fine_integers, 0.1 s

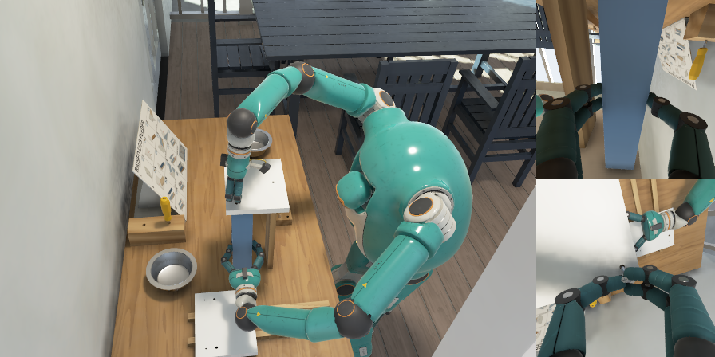R 516 77 389, 9 9 -99, 25 96 11, 0, tips 0 -8 129, 12 6 130, -12 5 130. L 498 84 172, -2 -100 1, 100 -2 -2, 53, tips 0 34 145, 12 -35 146, -12 -36 146. Base. Camera 576 954 1283, -12 -72 -68, -99 13 4
51618,7687,38871,3966,30335,1560,0,0,-804,12938,1151,613,13008,-1152,462,13027,49843,8353,17191,12100,12059,-12439,5295,0,3448,14466,1151,-3539,14642,-1151,-3576,14618,0,0,0

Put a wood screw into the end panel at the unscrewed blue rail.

51689,7617,38471,3967,30336,1558,0,0,-706,12897,1151,454,12942,-1151,450,13032,49876,8377,17109,12090,12095,-12456,3791,0,-561,12862,1152,-355,13659,-1151,-181,13440,0,-6,0
